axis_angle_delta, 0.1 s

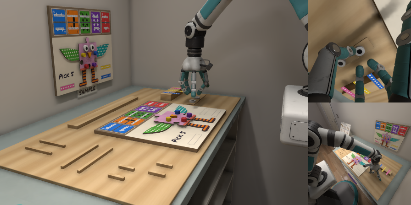R 517 -273 61, 0 1 -100, 100 0 0, 34, tips 0 -25 147, 109 -35 133, 15 20 147, -14 20 147, -107 -35 134. Base. Camera 174 867 336, 40 -88 -27, -91 -42 0

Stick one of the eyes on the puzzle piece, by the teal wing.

position: 0.1 -0.1 -0.6; rotation: -0.98 -0.04 -0.19 0.4; gripper: 3.4; thumb: 0.0 0.0 0.0; index: 0.4 -0.1 -0.4; middle: 0.0 0.0 0.0; ring: 0.0 0.0 0.0; little: -0.4 -0.1 -0.4
base: 0.0 0.0 0.0
